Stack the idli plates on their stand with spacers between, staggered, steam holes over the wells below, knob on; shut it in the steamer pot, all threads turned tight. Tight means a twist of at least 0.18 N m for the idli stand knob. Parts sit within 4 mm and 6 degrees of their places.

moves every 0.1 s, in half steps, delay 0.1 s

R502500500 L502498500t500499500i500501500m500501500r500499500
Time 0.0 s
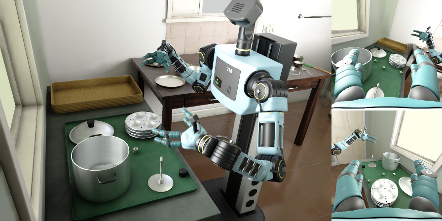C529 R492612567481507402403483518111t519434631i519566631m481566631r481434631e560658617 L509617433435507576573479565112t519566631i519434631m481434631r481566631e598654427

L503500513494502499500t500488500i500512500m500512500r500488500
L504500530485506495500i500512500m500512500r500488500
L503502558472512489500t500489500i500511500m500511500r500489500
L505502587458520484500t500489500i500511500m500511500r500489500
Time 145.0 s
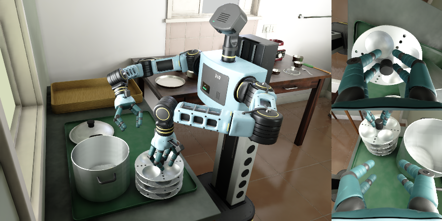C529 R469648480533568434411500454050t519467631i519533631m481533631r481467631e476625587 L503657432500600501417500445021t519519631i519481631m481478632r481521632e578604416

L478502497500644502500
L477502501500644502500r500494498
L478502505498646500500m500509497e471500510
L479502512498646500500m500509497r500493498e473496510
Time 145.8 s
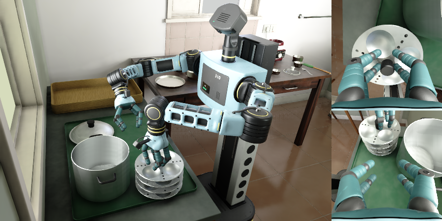C529 R469648480533568434411500454050t519467631i519533631m481533631r481467631e476625587 L496657433500600500443500582021t519519631i519481631m481480631r481523632e571604418

L498500526500646500500r500489497
L504500526500644500500r500488497
L509500525500644500500
L514500522500644502500r500487496e502502498
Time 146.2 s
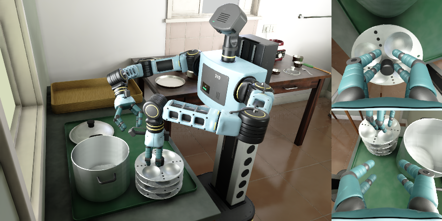C529 R469648480533568434411500454050t519467631i519533631m481533631r481467631e476625587 L495657437500600500507500600021t519519631i519481631m481480631r481522632e570605419

L518500519500644502500m500510497e507496497
L521500515500644500500r500487496
L522500511500638500500r500486496
L523502505500628500500
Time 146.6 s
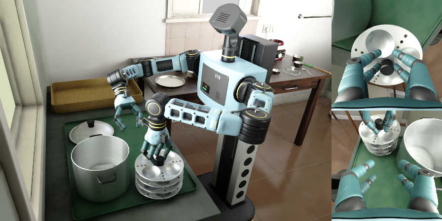C529 R469648480533568434411500454050t519467631i519533631m481533631r481467631e476626587 L497657440500600500581500559021t519519631i519481631m481480631r481522631e571605418

L520502501500602500500m500511497r500486496
L513500499500564500500r500485496
L507500497m500512496
hold
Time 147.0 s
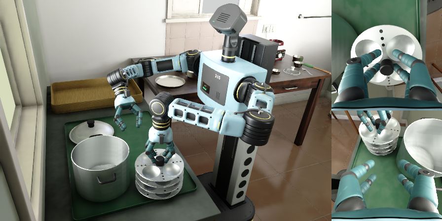C529 R469648480533568434411500454050t519467631i519533631m481533631r481467631e476626587 L500657441500600500600500507021t519519631i519481631m481479632r481521631e573606417

Lr500485495
Lm500513496r500484495
L500500498500500500500
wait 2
Lm500514495r500483494
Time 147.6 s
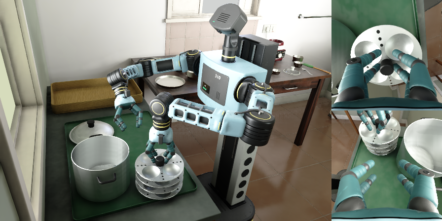C529 R469648480533568434411500454050t519467631i519533631m481533631r481467631e476626587 L500657441500600500600500498021t519519631i519481631m481479631r481521632e573606417

R507502495498500500500 Lt500509500i500491500m500504497r500492496
R516506485 Lm500503497r500494496
R530512468495500497500 L498500498500484500500i500492500m500502497r500495496
R546518453493500496500 L495498497502456500500m500501498r500496497
R560524436491500496500 L489498495504420501500m500500499r500497498
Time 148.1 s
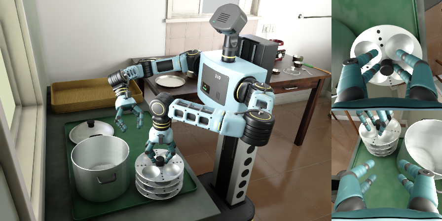C529 R471649478534567434411500454050t519467631i519533631m481533631r481467631e476626586 L500657441500600500600500499037t519527631i519474631m481478630r481522630e573606417

R570528426489500495500 L488496491505390503500m500499500r500498499
R575530421487500493500 L486496489507372506500m500498500r500499499
R573530424487500493500 L490496488507364506500m500497501r500499500e509492498
R562524436489500493500e514518454 L493496486506362508500m500496501r500501500e513494499
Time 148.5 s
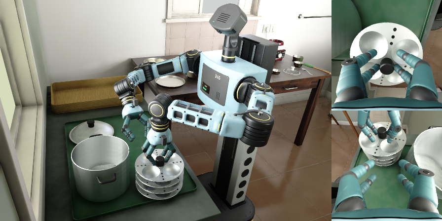C529 R479652468535563431411500454050t519467631i519533631m481533631r481467631e477630579 L499657440499600502592500538040t519528631i519472631m481477629r481523629e573606417

R548520449491500496500 L497496485505360507500m500496502r500502501e515494495
R534512467 L501496486504360509500m500497501r500503501e518500494
R520506482 L503496488502360509500r500503501e515498495
L506496491500360510500r500503501e513494497
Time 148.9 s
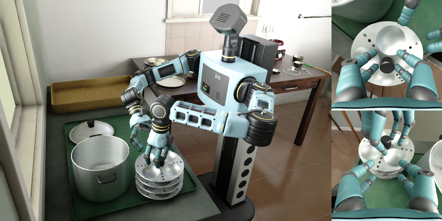C529 R489657457538558428411500454050t519467631i519533631m481533631r481467631e479633573 L497657437493600502534500594040t519528631i519472631m481473631r481524630e576606417

L508496492500360510500r500503501
L509498496498360510500
L511498498496360509500
L510498500494360507500
